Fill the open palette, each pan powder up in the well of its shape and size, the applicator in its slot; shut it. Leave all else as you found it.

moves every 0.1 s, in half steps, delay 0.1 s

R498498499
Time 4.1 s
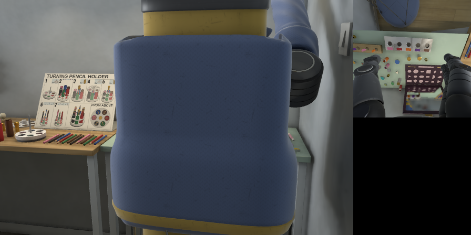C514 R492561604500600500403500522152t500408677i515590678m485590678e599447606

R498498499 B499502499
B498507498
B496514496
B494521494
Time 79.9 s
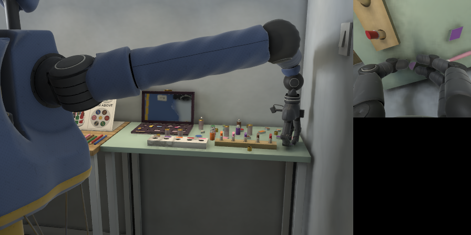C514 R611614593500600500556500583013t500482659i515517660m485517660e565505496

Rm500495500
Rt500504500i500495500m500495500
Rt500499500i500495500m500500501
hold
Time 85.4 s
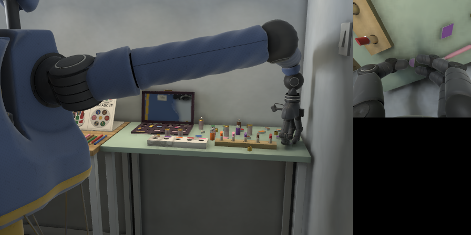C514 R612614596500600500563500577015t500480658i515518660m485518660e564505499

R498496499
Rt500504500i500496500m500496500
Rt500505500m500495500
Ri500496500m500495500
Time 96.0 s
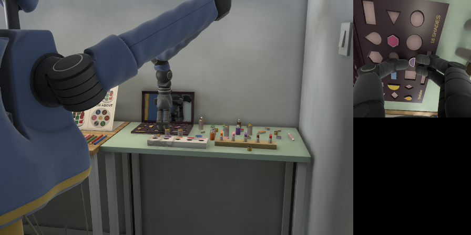C514 R481613651500600499484499401015t500481658i515518660m485519660e528473567

R497464498
R497434498m500499500
R498414499
R497414501500500500500e490456473
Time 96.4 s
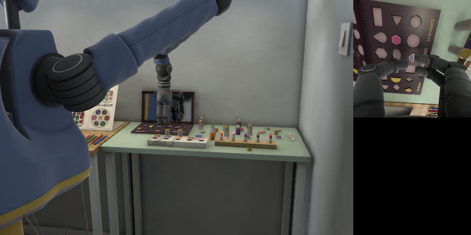C514 R481600651500600500484500401015t500481658i515518660m485518660e528467562

R496434500e491466480
R497462501500500500500e496484491
R497484501
hold
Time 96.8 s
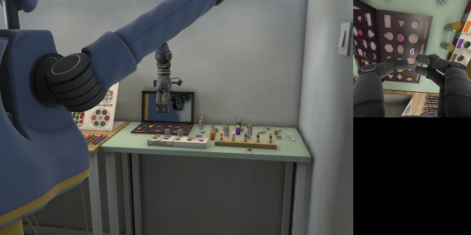C514 R481591651500600500484500401014t500481658i515518660m485518660e526461559

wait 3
R498498499
hold
hold
R497498498
hold
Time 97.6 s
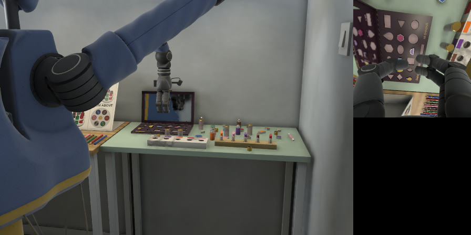C514 R481591651500600500484500401014t500481658i515518660m485518660e526461559

Rt500500501i500501501
Rt500492508i500509508m500509508
Rt500472518i500531519m500531519
Rt500445520i500550520m500550520
Rt500442512i500558511m500558511
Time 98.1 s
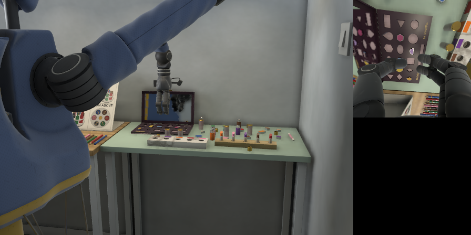C514 R481591651500600500484500401047t500465672i515535674m485535674e526461559

Rt500454501
hold
Rt500489497i500512497m500512497
hold
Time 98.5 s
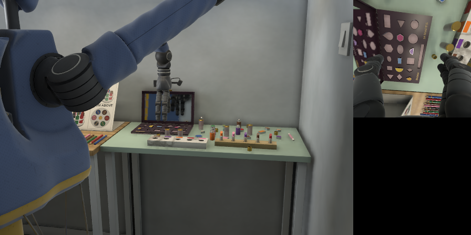C514 R481591651500600500484500401151t500410678i515584680m485584680e526461559

Rt500503499i500499498m500500498
R500498500500502500500t500512499i500489499m500490499
R504498498500504500500m500489500
R508498495500506500500t500511500i500489500m500489500
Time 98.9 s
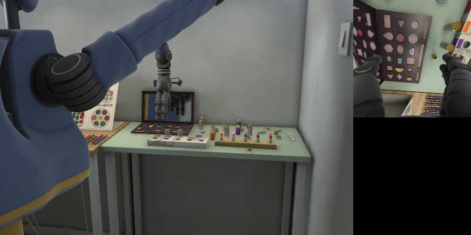C514 R481591651500600500483500401142t500416677i515581678m485582678e527462559

R510496495500510500500t500508500i500488500m500489500
R516496493500514500500t500507500i500488500m500489500
R522498490500516500500t500506500i500488500m500489500
R528498489500520500500t500506500i500488500m500489500
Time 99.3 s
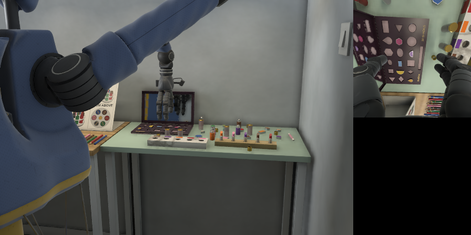C514 R485591649500600500475500403119t500427677i515567678m485569678e529463556

R532498489500524500500t500507500i500488500m500489500
R536496487500528500500t500508500i500488500m500489500e518508478
R540496484501528498500t500509500i500488500m500489500
R540496484499530497500t500509500i500488500m500488500
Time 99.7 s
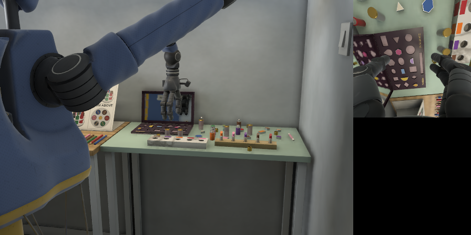C514 R493591647500600500457500410097t500435677i515553678m485556678e534464551

R543498484498530499500t500509500i500488500m500488500
R542498485500530500500t500509500i500488500m500488500
R543498484500532500500t500509500i500488500m500488500
R541498483500532500500t500510500i500488500m500488500
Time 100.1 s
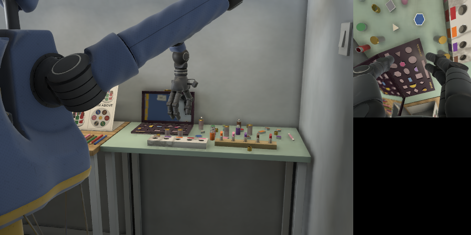C514 R503591644500600500437500422073t500445677i515540678m485542678e539467545

R542496485500530500500t500512500i500488500m500487500e516510477
R542496485500530500500t500512500i500488500m500487500
R542496485499530497500t500512500i500488500m500487500
R543498484499530497500t500512500i500495500m500489500
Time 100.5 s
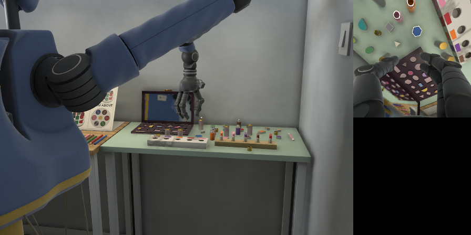C514 R512591640499600500420500439045t500459677i515526678m485528678e542469539

R540498484500530500500t500513500i500495500m500494500
R542498485500532500500t500513500i500497500m500496500
R543496484500532500500t500513500e512510479
R543496484500530500500t500503499i500496499m500496499
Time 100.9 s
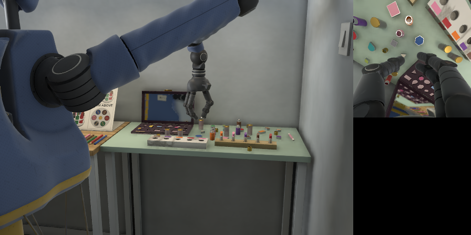C514 R522591637500600500408500460023t500474677i515520678m485519679e546472533

R543496484499530497500t500503500i500499500m500499500
R542498485499530497500t500502500
R541496487500530500500m500501500
R543496484500530500500
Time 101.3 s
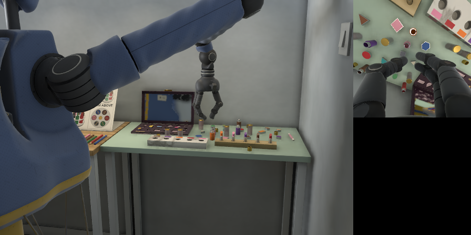C514 R532591634500600500402500482017t500479677i515518678m485518678e549474528

R541498483500530500500
R542498485500530500500e509510485
R542496485500532500500
R540494484499532497500
